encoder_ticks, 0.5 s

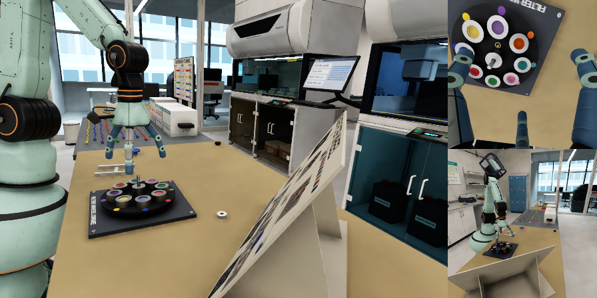R joints 54 -8 135 11 47 -121, 164 -229 109, 0 0 -100, 49 87 0, 142, tips 0 -81 147, 70 41 147, -70 40 147. Torso joints 232. Base. Camera -86 -878 328, 63 73 -27, 76 -65 4
2662,1958,3588,2173,2586,667,142,0,-81,147,70,41,147,-70,40,147,232,0,0,2048

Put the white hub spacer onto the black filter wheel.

2664,1975,3571,2173,2586,665,121,0,-68,146,60,35,146,-60,35,147,232,0,0,2048
